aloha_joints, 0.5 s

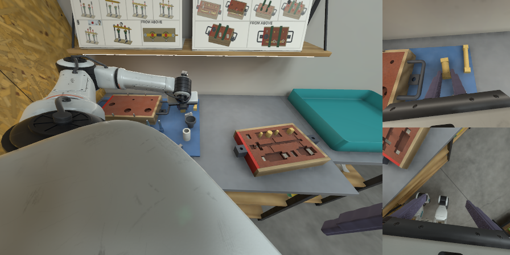R joints 104 41 -84 122 -73 97 -98, 346 -138 167, 0 0 -100, 0 -100 0, 128. L joints 68 86 -82 117 -136 81 96, 432 546 42, 32 52 -79, 84 -54 -1, 27. Torso joints 297. Base. Head 52 46. Camera 119 64 468, 43 55 -71, 79 -61 0
[1.189, 1.504, -1.429, 2.047, -2.376, 1.412, 1.683, 0.21, 1.817, 0.721, -1.471, 2.133, -1.272, 1.689, -1.703, 1.00, 0.297, 0.000, 0.000, 0.000, 0.914, 0.795]

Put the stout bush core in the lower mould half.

[1.297, 1.444, -1.352, 2.148, -2.288, 1.524, 1.546, 0.00, 1.814, 0.721, -1.473, 2.135, -1.276, 1.687, -1.702, 1.00, 0.299, 0.000, 0.000, 0.000, 0.913, 0.795]
